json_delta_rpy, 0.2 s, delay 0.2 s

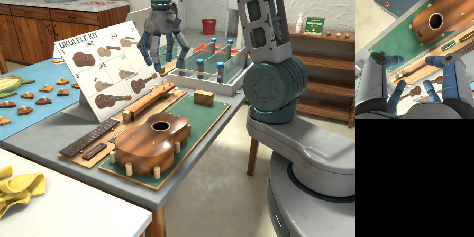R 445 -383 204, -1 0 -100, 97 -25 -1, 78, tips 0 -49 156, 47 0 156, 0 47 156, -47 0 156. Base. Camera 349 516 495, 5 -88 -48, -100 -5 -1

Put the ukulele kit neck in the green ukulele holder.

{"arm": {"position": {"x": 30.7, "y": -7.9, "z": -25.1}, "rotation": {"roll": -0.1, "pitch": 0.1, "yaw": -15.6}, "grip": 0.58}}
